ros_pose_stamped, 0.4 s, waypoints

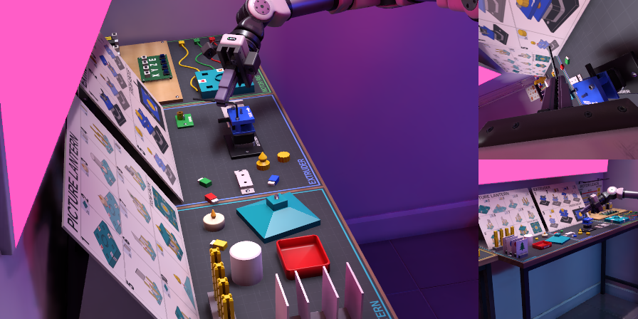R 763 58 114, 29 83 -47, -15 -45 -88, 3. Camera 614 1486 763, 8 -87 -48, -100 -5 -7
pose: {position: {x: 0.7634, y: 0.0579, z: 0.1137}, orientation: {x: -0.847, y: 0.141, z: -0.087, w: 0.506}}
gripper: {position: 0.0032}

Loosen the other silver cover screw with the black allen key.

pose: {position: {x: 0.7652, y: 0.0609, z: 0.1117}, orientation: {x: -0.852, y: 0.097, z: -0.066, w: 0.511}}
gripper: {position: 0.0000}
